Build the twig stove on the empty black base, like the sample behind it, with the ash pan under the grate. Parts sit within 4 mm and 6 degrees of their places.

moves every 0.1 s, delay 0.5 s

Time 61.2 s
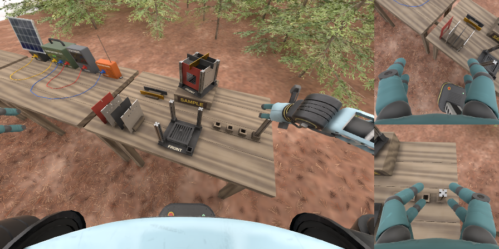C553 R589597341520575563595501470046t519469631i519531631m481531631r481469631e628551248 L391552292486580558595494531112t519566631i519434631m481434631r481566631e385556202

hold
hold
hold
R499500500
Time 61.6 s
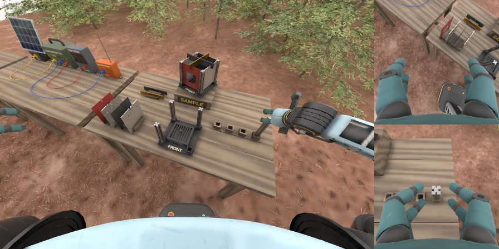C553 R592602339522575562594500467046t519469631i519531631m481531631r481469631e628551246 L391552292486580558595495531112t519566631i519434631m481434631r481566631e385556202

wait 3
R500504499t500505500i500496500m500495500r500505500
R499509499
R499517499t500505500i500496500m500495500r500505500
R499521500t500505500i500496500m500495500r500505500
R500521500t500505500i500496500m500495500r500505500
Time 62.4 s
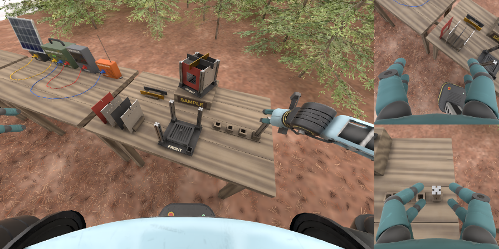C553 R592602339522575562594500467046t519469631i519531631m481531631r481469631e628551247 L391552292486580558595495531112t519566631i519434631m481434631r481566631e385556202

R500518499t500505500i500496500m500495500r500505500
R500512499t500505500i500496500m500495500r500505500
Rt500505500i500496500m500495500r500505500
Rt500505500i500496500m500495500r500505500
